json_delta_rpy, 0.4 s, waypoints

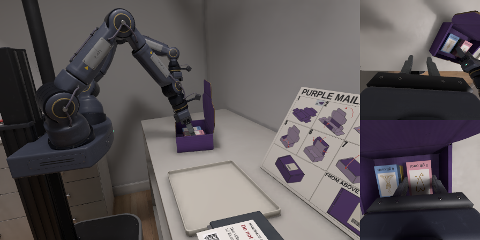R 544 -75 58, 34 -4 -94, -13 -99 0, 60. L 527 196 191, -2 -20 -98, 16 -97 19, 36. Base. Camera 355 -976 387, 14 95 -28, 98 -17 -8

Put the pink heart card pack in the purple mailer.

{"right": {"position": {"x": -1.0, "y": 0.0, "z": -8.8}, "grip": 0.65}, "left": {"position": {"x": 20.3, "y": -29.6, "z": 29.8}, "rotation": {"roll": -11.0, "pitch": 19.1, "yaw": 16.8}}, "base": {"forward": -0.1, "left": 0.0, "turn_left": 0.0}}
